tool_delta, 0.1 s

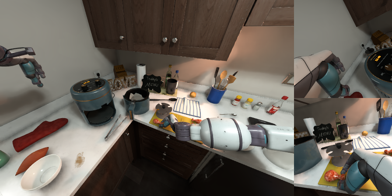R 119 606 502, -54 77 34, 53 0 85, 11, tips 21 32 153, 24 72 155, 9 54 90. L -549 217 461, -13 97 21, 51 25 -82, 49, tips 22 -23 153, 30 -93 154, 6 -93 154. Base. Head 0 36. Camera 1547, 0 59 81, 100 0 0

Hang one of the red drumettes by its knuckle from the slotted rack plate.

R513495491500475500489t500505499i500496499m500500496 L499500500500500500499t500500500i500500500m500500500 B500500500
